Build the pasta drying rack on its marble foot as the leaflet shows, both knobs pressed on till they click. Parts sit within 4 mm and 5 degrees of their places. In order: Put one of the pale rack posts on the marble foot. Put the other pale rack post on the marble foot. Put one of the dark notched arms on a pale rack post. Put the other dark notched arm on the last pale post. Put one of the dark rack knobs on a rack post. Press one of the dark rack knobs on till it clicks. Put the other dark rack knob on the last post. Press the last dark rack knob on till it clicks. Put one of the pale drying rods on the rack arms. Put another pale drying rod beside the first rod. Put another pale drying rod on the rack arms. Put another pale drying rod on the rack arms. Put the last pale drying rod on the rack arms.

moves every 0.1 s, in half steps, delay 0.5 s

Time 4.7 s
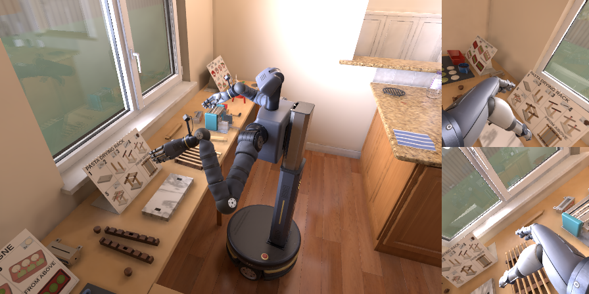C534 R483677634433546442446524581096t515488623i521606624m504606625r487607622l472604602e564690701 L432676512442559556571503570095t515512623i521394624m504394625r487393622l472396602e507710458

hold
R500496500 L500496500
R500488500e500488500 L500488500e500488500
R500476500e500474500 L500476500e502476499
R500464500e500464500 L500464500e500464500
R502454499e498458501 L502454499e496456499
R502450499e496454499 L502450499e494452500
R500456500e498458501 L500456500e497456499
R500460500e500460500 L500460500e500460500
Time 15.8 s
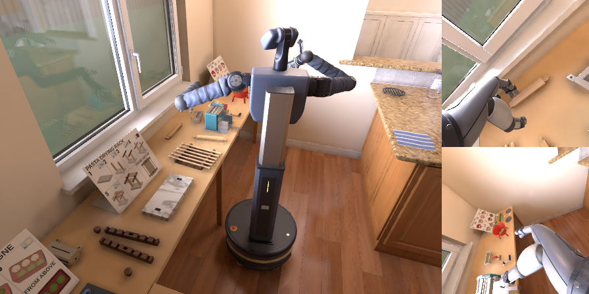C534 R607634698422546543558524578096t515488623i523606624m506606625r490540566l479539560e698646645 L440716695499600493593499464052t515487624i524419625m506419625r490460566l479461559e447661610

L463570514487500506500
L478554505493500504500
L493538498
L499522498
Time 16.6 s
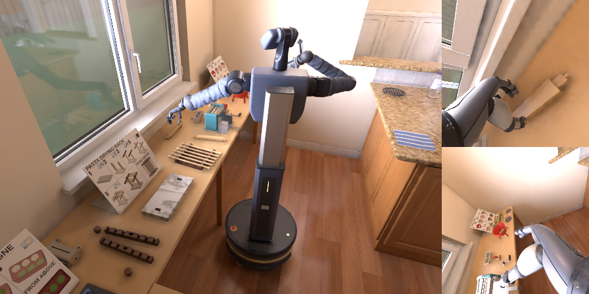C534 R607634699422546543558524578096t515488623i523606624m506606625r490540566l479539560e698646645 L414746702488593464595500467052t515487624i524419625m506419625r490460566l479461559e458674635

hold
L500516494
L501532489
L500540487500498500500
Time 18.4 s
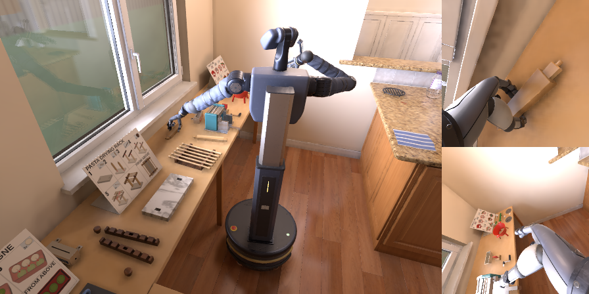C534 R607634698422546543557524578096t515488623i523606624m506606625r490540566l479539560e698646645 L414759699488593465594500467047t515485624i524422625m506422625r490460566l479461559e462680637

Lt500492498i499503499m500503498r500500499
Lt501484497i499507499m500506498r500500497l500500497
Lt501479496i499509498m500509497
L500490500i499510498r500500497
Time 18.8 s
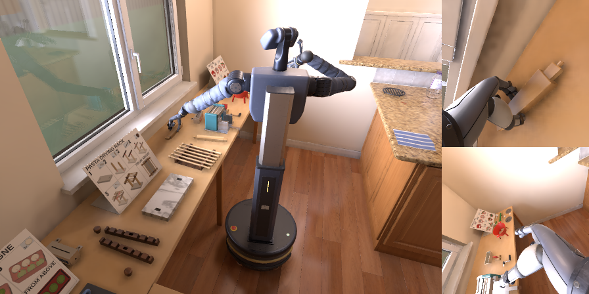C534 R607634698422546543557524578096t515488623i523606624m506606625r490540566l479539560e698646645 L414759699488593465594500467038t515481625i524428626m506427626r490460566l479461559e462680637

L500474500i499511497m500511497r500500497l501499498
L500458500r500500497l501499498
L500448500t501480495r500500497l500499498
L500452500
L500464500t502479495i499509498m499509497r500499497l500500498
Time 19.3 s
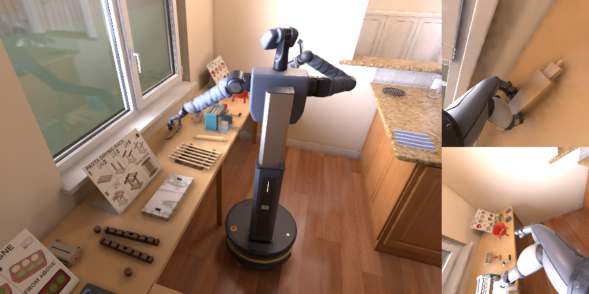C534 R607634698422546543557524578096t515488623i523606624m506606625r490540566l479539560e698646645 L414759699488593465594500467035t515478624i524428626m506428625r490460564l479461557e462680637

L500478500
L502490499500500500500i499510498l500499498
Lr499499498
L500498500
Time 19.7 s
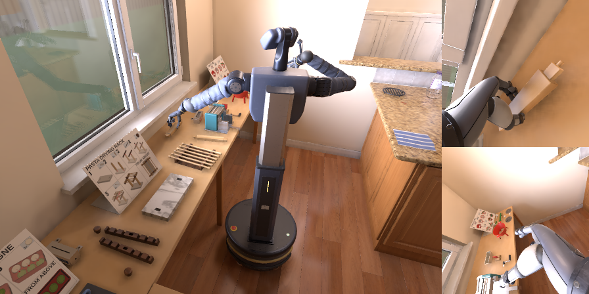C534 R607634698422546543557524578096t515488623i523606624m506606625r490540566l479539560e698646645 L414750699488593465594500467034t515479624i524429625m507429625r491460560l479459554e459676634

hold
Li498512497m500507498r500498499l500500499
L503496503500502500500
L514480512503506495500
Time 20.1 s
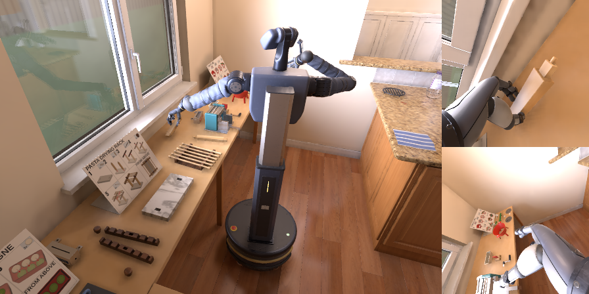C534 R607634699422546543557524578096t515488623i523606624m506606625r490540566l479539560e698646645 L414746699488593465594500467033t515478624i524428625m506431625r491459557l479459552e457674632

L528462522504510488500
L545442534507516483500e478466490
L558430542510522478500
L563422545511524475500
L567424543508524474500
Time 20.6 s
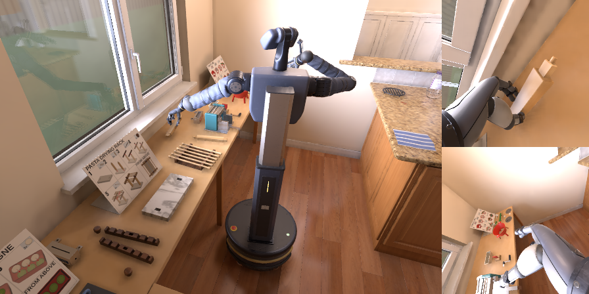C534 R607634698422546543557524578096t515488623i523606624m506606625r490540566l479539560e698646645 L414746699488593465594500467033t515478624i524428625m506430625r490458556l478458551e457674632

L569426538508522474500
L573426535511522475500
L577430529509522476500
L583434521509522476500
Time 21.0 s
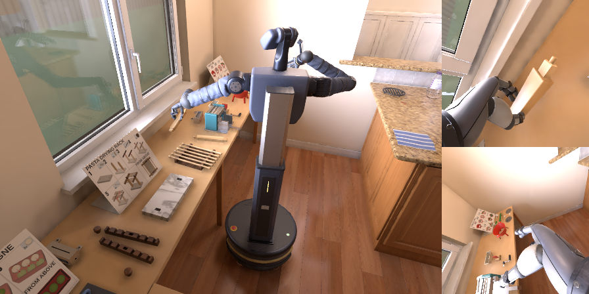C534 R607634698422546543557524578096t515488623i523606624m506606625r490540566l479539560e698646645 L421737705493595469590493458033t515478624i524428625m506430625r490457556l478458551e453668631

L590440511509522476500
L592448499508520479500
L596460483507516483500
L594472471506512485500e494496481
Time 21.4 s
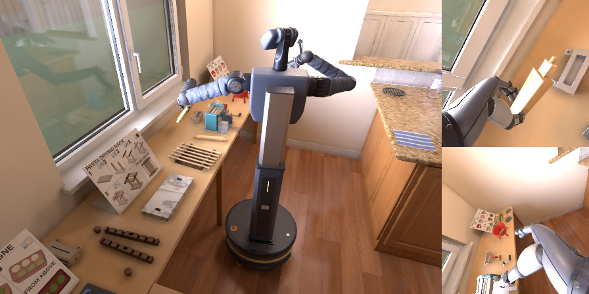C534 R607634699422546543558524578096t515488623i523606624m506606625r490540566l479539560e698646645 L436721714506597476579481442033t515478624i524428625m506430625r490457556l478458551e450662630

L583484464503508491500
L566492464502506493500
L547498470
L529500480
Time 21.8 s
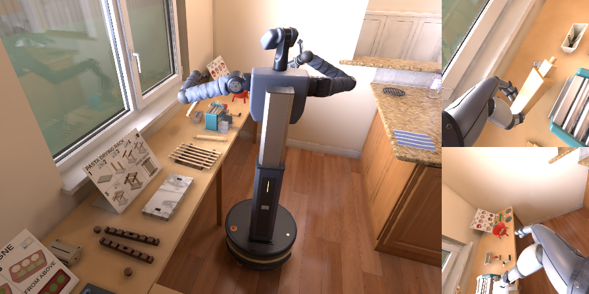C534 R607634699422546543557524578096t515488623i523606624m506606625r490540566l479539560e698646645 L455708718519596481565473429033t515478624i524428625m506430625r490457556l478458551e449660629

L514500491499500498500
hold
L502500499
hold
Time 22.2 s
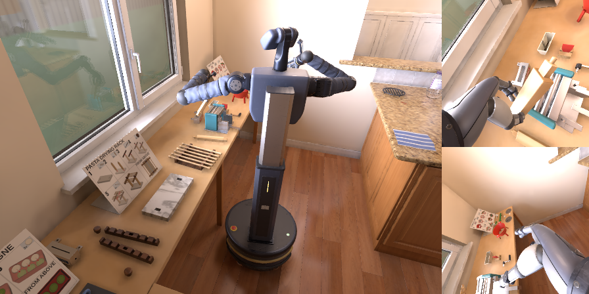C534 R607634698422546543557524578096t515488623i523606624m506606625r490540566l479539560e698646645 L476703711526595483556471422033t515478624i524428625m506430625r490457556l478458551e448660625

hold
B495500498
B487500493
B476500488
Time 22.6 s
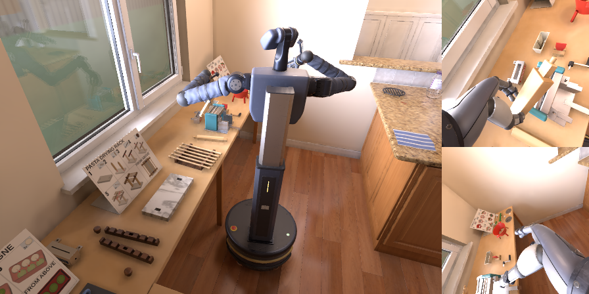C534 R607634698422546543557524578096t515488623i523606624m506606625r490540566l479539560e698646645 L480703709527595482555470422033t515478624i524428625m506430625r490457556l478458551e448661624

B467501483
B458501479
B451501476
B444501474
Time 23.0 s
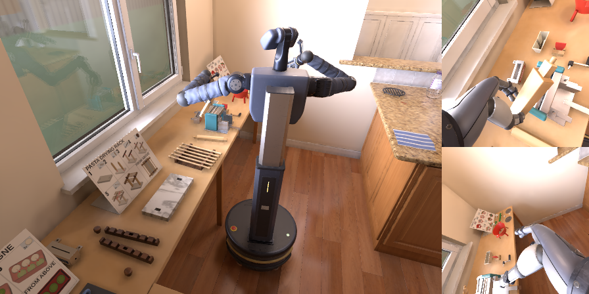C534 R607634698423546543558524578096t515488623i523606624m506606625r490540566l479539560e698646644 L480703708527595482555470422033t515478624i524428625m506430625r490457556l478458551e448661623

L500498500 B439502470
R501498496 B435502467
B432502466
B430502466
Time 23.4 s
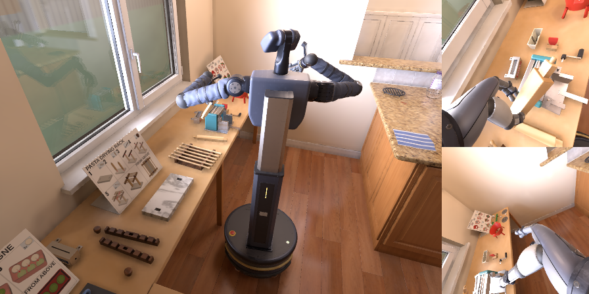C534 R611634681425546547562524575096t515488623i523606624m506606625r490540566l479539560e698646625 L484703698526595481550470419033t515478624i524428625m506430625r490457556l478458551e448661617

B430502465
B431502466
B434502468
B438502470
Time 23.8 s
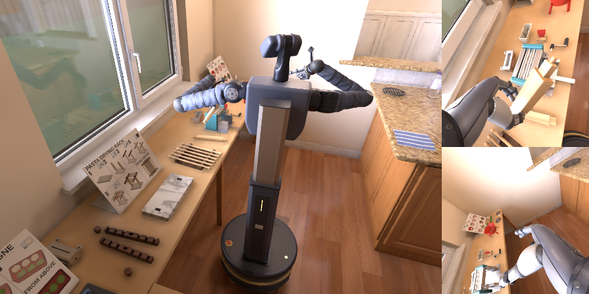C534 R614634651430546554569524569096t515488623i523606624m506606625r490540566l479539560e697646589 L490703680524595478543470415033t515478624i524428625m506430625r490457556l478458551e446661603

B444502472
B450501475
B458501480
R500502506 B466501484
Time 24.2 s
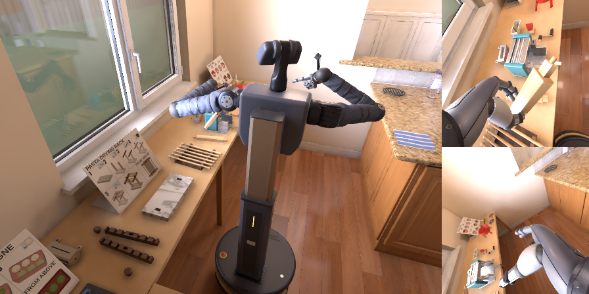C534 R615634621435546560574524562096t515488623i523606624m506606625r490540566l479539560e690646547 L494703662522595476535470411033t515478624i524428625m506430625r490457556l478458551e443661587

R500502506 L499502503 B475501488
B485500494
hold
B499500502
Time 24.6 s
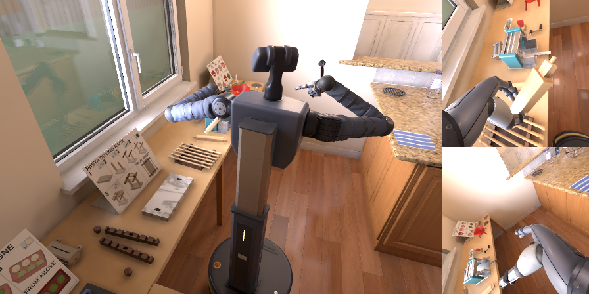C534 R613634591441546566580524555096t515488623i523606624m506606625r490540566l479539560e682646514 L496703642520595475526470408033t515478624i524428625m506430625r490457556l478458551e439661575

B500500508
B500500515
B500500522
R495498497 B500500528
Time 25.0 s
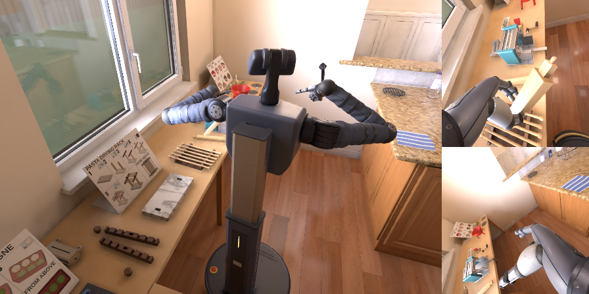C534 R611634580443546568582524553096t515488623i523606624m506606625r490540566l479539560e677646499 L495703635519595474524470408033t515478624i524428625m506430625r490457556l478458551e436661568

L497498499 B500500535
L498500501 B500500541
B500500546
B500500551
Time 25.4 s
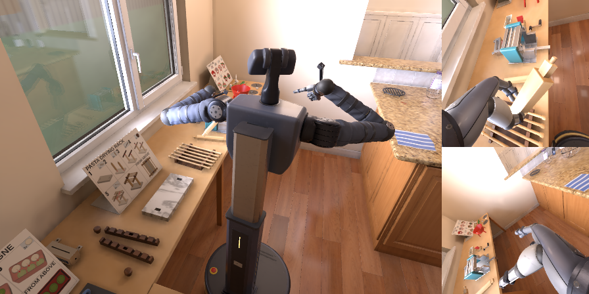C534 R608634583441546566580524555096t515488623i523606624m506606625r490540566l479539560e677646502 L491703635520595474527470408033t515478624i524428625m506430625r490457556l478458551e434661565

L497498499 B500500556
B500500561
B500500565
B500500570
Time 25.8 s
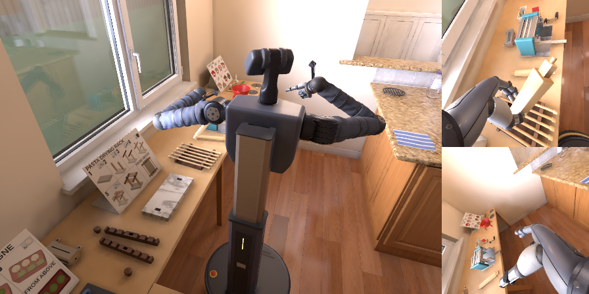C534 R597634590434546559573524563096t515488623i523606624m506606625r490540566l479539560e674646516 L475703628522595477536470412033t515478624i524428625m506430625r490457556l478458551e426661554

L499498498 B500500573
B500500576
Lt503481495m499506499 B500500579
R499500498 B500500582
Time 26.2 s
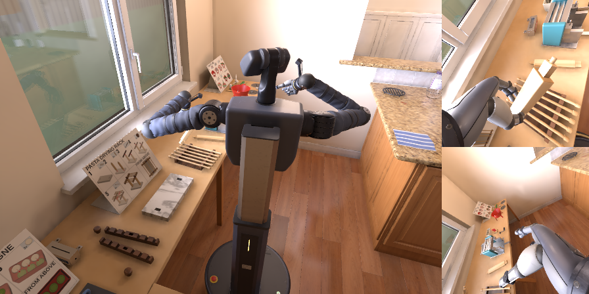C534 R581634597426546549563524574096t515488623i523606624m506606625r490540566l479539560e667646537 L454703616526595480549470418033t515478624i524428625m506430625r490457556l478458551e417661534

B500500584
B500500585
B500500586
B500500587
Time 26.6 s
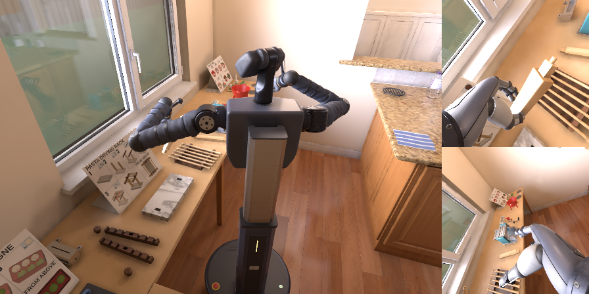C534 R553634603416546529543524587096t515488623i523606624m506606625r490540566l479539560e653646562 L425703591530595487567470433033t515478624i524428625m506430625r490457556l478458551e409661506

B500500587
B500500587
B500500585
B500500584
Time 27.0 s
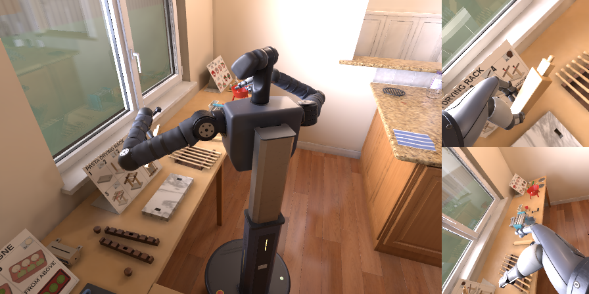C534 R527634602412546510524524594096t515488623i523606624m506606625r490540566l479539560e631646588 L405703563532595494580470449033t516477624i523428625m505431625r490457556l478458551e408661473

B500500582
Lt501481495 B500500580
B500500577
B500500574
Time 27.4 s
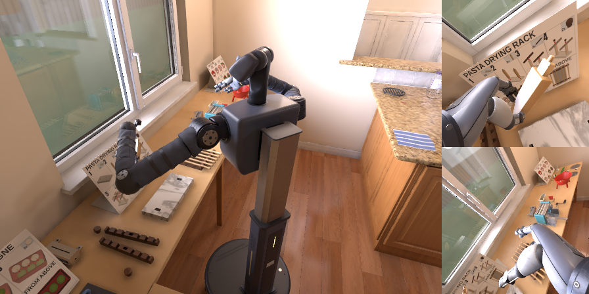C534 R494634593413546484495524597096t515488623i523606624m506606625r490540566l479539560e602646607 L388703520532595503592470474033t516477624i523428625m505431625r490457556l478458551e416661439

B500500570
B500501566
B500501561
L501498502 B500501557
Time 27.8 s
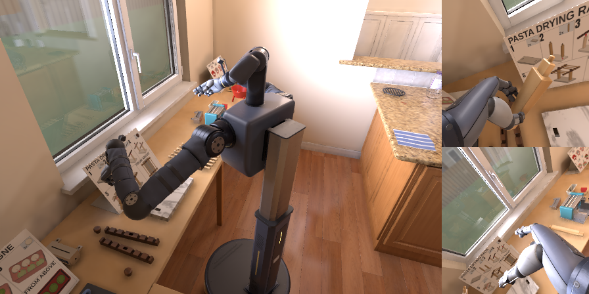C534 R469634578419546464472524593096t515488623i523606624m506606625r490540566l479539560e570646618 L385703482530595511595470497033t515477624i523428625m505431625r490457556l478458551e431661409

B499501552
B499501547
B500501541
B500501535
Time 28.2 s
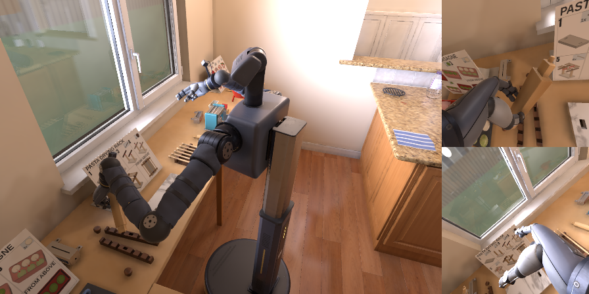C534 R452634561428546448454524585096t515488623i523606624m506606625r490540566l479539560e542646621 L389703450528595517594470516033t515477624i523428625m505430625r490457556l478458551e450661388

B500501529
R501500504 B500501523
L501498504 B500501517
L499498504 B500501510
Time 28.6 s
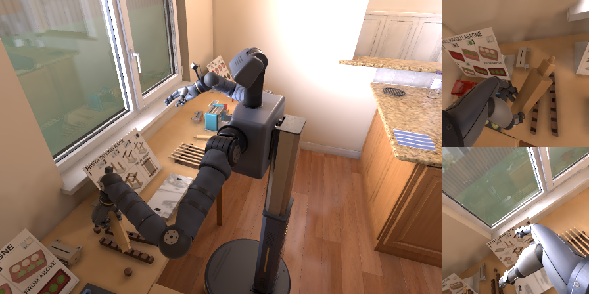C534 R442634547437546438441524577096t515488623i523606624m506606625r490540566l479539560e521646619 L396703427525595521590470530033t515477624i523428625m505430625r490457556l478458551e467661374

hold
hold
R501500502
hold
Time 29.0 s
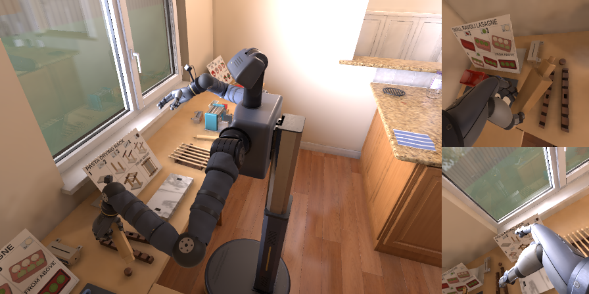C534 R437634539442546433436524573096t515488623i523606624m506606625r490540566l479539560e508646616 L400703416523595523588470537033t515477624i523428625m505430625r490457556l478458551e477661368

hold
hold
hold
L504502524503504501500 B500500500
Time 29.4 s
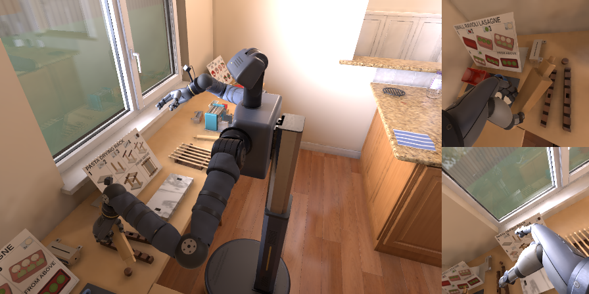C534 R436634537443546432434524572096t515488623i523606624m506606625r490540566l479539560e506646616 L402703414523595523587470539033t515477624i523428625m505430625r490457556l478458551e479661367

L509506552505508503500
L515510579508512506500
L517514596511516507500
L517516604513516506500
L517514604513516506500
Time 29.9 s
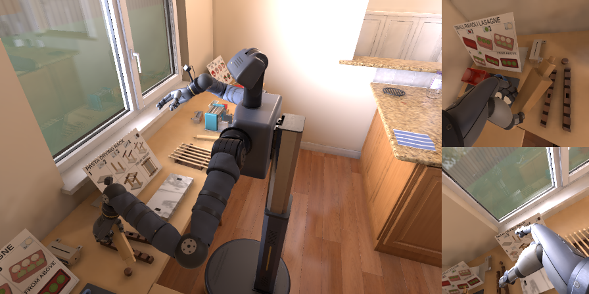C534 R436634537443546432434524572096t515488623i523606624m506606625r490540566l479539560e506646616 L402703414523595523587470539033t515477624i523428625m505430625r490457556l478458551e479661367

L519514603513518506500
L519514603513518506500
L519516603511518507500
L517516604511516507500
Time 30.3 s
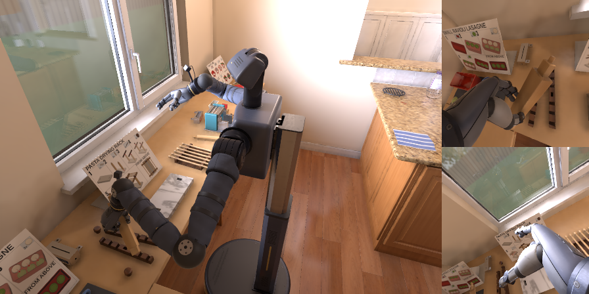C534 R436634537443546432435524572096t515488623i523606624m506606625r490540566l479539560e506646616 L404705430522594526591471530033t515477624i523428625m505430625r490457556l478458551e476666370

L517514604513516506500
L517514604513518506500
L519516603513518506500
L519516601512516504500
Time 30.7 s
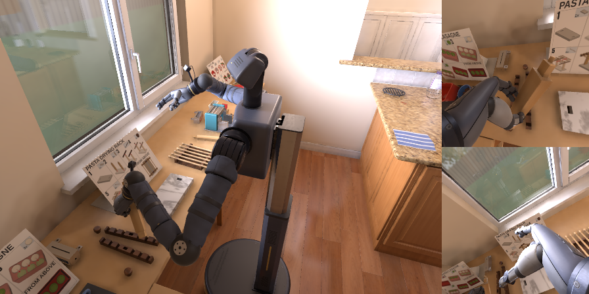C534 R436634537443546432435524572096t515488623i523606624m506606625r490540566l479539560e506646616 L408709452521593532595473515033t515477624i523428625m505430625r490457556l478458551e472677379

L518518599510516505500
L516522594511516507500
L515530577510512505500
L510536558508508504500
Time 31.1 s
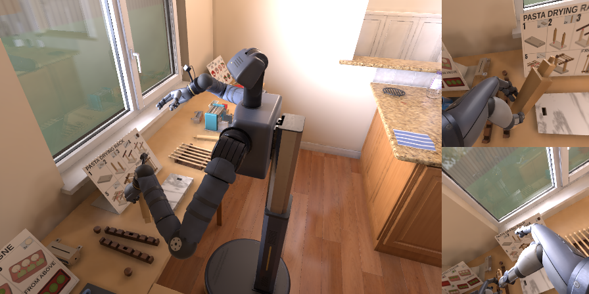C534 R436634537443546432435524572096t515488623i523606624m506606625r490540566l479539560e506646616 L412712475521591536597477501033t515477624i523428625m505430625r490457556l478458551e468687392

L506534532
L504528511503502501500
L500516500
hold
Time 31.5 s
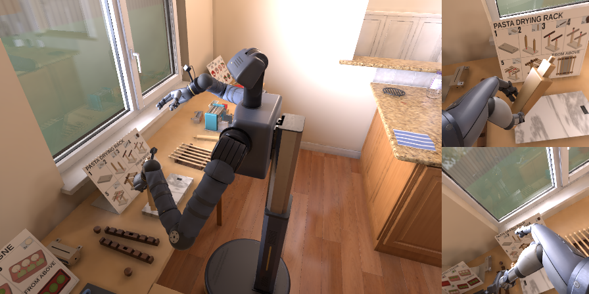C534 R436634537443546432435524572096t515488623i523606624m506606625r490540566l479539560e506646616 L415716494522589540598481489033t515477624i523428625m505430625r490457556l478458551e466695406

hold
hold
hold
hold
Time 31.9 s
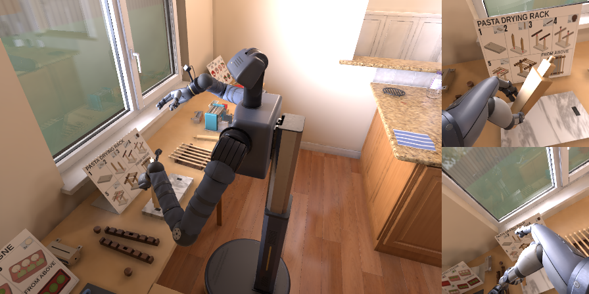C534 R436634537443546432434524572096t515488623i523606624m506606625r490540566l479539560e506646616 L417723505522588543597484482033t514477624i523428625m505430625r490457556l478458551e468699411

hold
L502504499500502500500
L504508499
L504510499499502498500
L501508502502500499500
L496504501506500500500
L496500499511500501500
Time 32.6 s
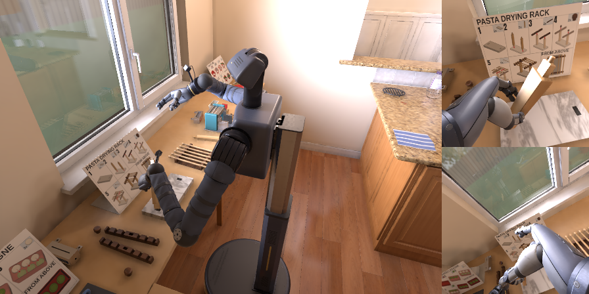C534 R436634537443546432434524572096t515488623i523606624m506606625r490540566l479539560e506646616 L417724504522587543597484482033t514477624i523428625m505430625r490457556l478458551e468699410

L499498485520500502500
L503498470531500505500
L503498459536500507500
L505498456538500506500
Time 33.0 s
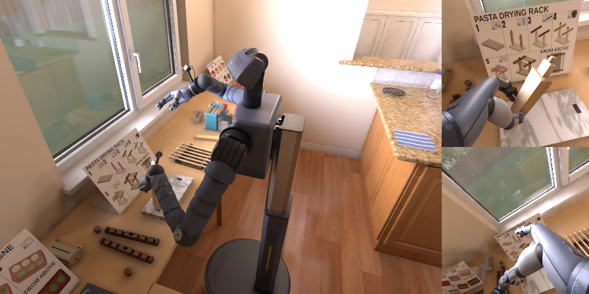C534 R436634537443546432434524572096t515488623i523606624m506606625r490540566l479539560e506646616 L417726504523587543597484481033t514477624i523428625m505430625r490457556l478458551e469699410

L507502458537500505500e539470433
L506506460535500505500e527464436
L505510465529500505500e515464449
L505516471520498504500e504468461
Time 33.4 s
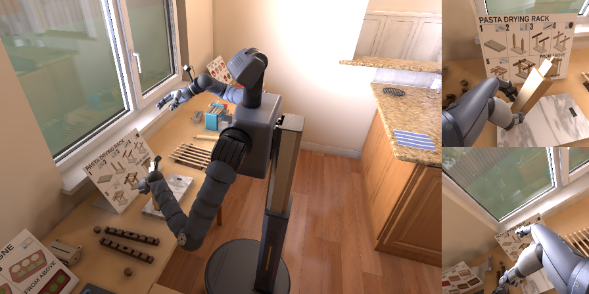C534 R436634538443546432434524572096t515488623i523606624m506606625r490540566l479539560e506646616 L417726502522581555597488479033t515477624i523428625m505431625r490457556l478458551e474699403

L505518482511498503500e497478478
L503518491e497490490
L501516497e497498499
L500514500e496500501
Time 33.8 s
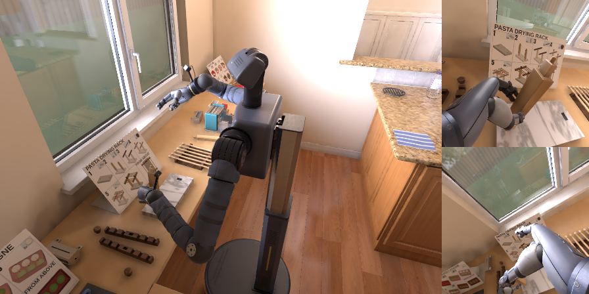C534 R436634537443546432434524572096t515488623i523606624m506606625r490540566l479539560e506646616 L418726495519566572597497477033t515477624i523428625m505431625r490457556l478458551e483693389

Le498500501
Li499513497m501507498
hold
L500500500
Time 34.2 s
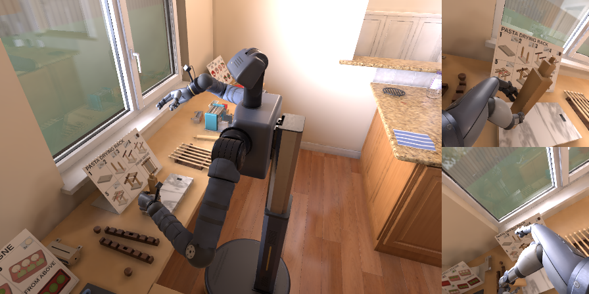C534 R436634537443546432434524572096t515488623i523606624m506606625r490540566l479539560e506646616 L419729490517557580597502478033t514477624i523428625m505430626r490457556l478458551e483688384

hold
hold
Lt501491498i499507499m500503499
Lt499500500i499500500m499500500
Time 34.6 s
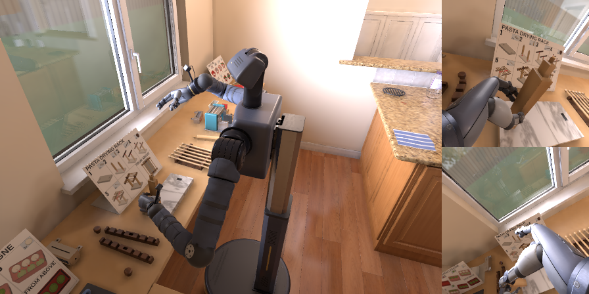C534 R436634537443546432435524572096t515488623i523606624m506606625r490540566l479539560e506646616 L419731490517557580597502478033t514477624i524428625m506430626r490457556l478458551e483688384

Lt500501500i500499500m500498500
Lt500502500i500497500m500497500
Lt500503500i500497500m501495500
Lt500508500i500493500m500491500r500501502l500501501
Lm500492500r500504503l501502505
Lr500501505l500501504
Lr500501504l501502504
L499498498r500499505l501501504
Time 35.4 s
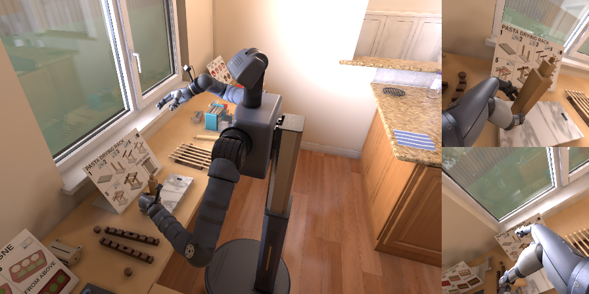C534 R436634537443546432434524572096t515488623i523606624m506606625r490540566l479539560e506646616 L419731490517557580597502478038t515480624i524425626m506428626r490457556l478458551e483688384

L497482484l501500504
L494466468r500500503
L492458456r500500502
L492458456l500500501
